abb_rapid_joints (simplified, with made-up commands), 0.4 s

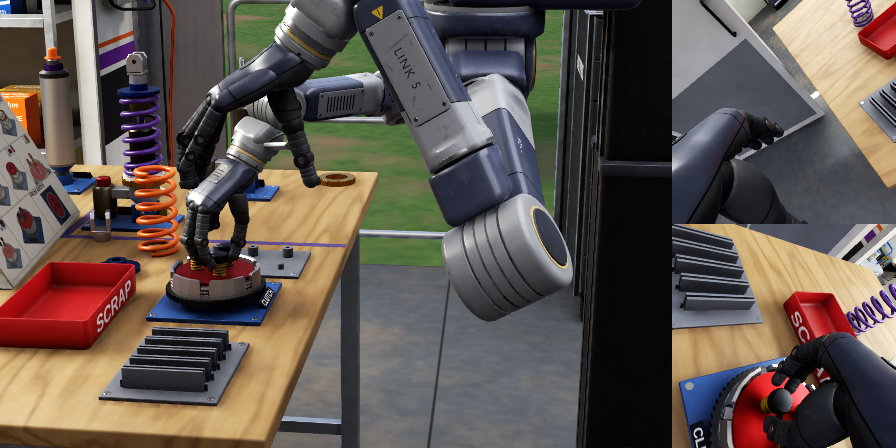R joints 52 60 -96 105 52 -57 12, 461 -90 86, -1 -2 -100, 73 68 -1, 29, tips 14 25 124, 24 69 125, 6 69 125, -10 40 61, -22 41 54. L joints -86 -67 145 126 86 -112 16, 305 369 328, 0 0 -100, -100 0 0, 96, tips 15 12 123, 21 -106 124, 4 -106 125, -13 -107 122, -28 -104 102. Torso joints 561. Base. Camera 61 1433 603, 14 -95 -29, -99 -15 -1
T_ROB_R: MoveAbsJ [52.0,59.7,-95.7,104.7,51.6,-57.1,12.3], v10, fine, tool0;
T_ROB_R: g_MoveTo 29.1;
T_ROB_R: Set_thumb [14.2,24.8,124.3];
T_ROB_R: Set_index [24.5,68.5,125.5];
T_ROB_R: Set_middle [6.2,69.4,125.4];
T_ROB_R: Set_ring [-9.6,40.2,60.9];
T_ROB_R: Set_little [-22.1,40.8,54.3];
T_ROB_L: MoveAbsJ [-85.9,-66.6,144.6,126.3,85.8,-112.1,15.6], v10, fine, tool0;
T_ROB_L: g_MoveTo 96.0;
T_ROB_L: Set_thumb [15.0,12.0,123.1];
T_ROB_L: Set_index [21.1,-105.7,124.2];
T_ROB_L: Set_middle [4.0,-106.2,125.3];
T_ROB_L: Set_ring [-12.5,-106.9,121.5];
T_ROB_L: Set_little [-28.1,-104.4,102.2];
Set_torso [561.0];
Set_base [0.0,0.0,0.0];

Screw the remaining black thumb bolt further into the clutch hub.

T_ROB_R: MoveAbsJ [47.4,65.5,-92.4,90.0,89.7,-59.1,-43.1], v150, fine, tool0;
T_ROB_R: g_MoveTo 17.5;
T_ROB_R: Set_thumb [15.0,31.1,124.2];
T_ROB_R: Set_index [23.8,62.8,125.5];
T_ROB_R: Set_middle [6.2,63.6,125.4];
T_ROB_R: Set_ring [-9.6,40.2,65.7];
T_ROB_R: Set_little [-21.4,39.3,59.7];
Set_base [0.1,0.0,0.0];
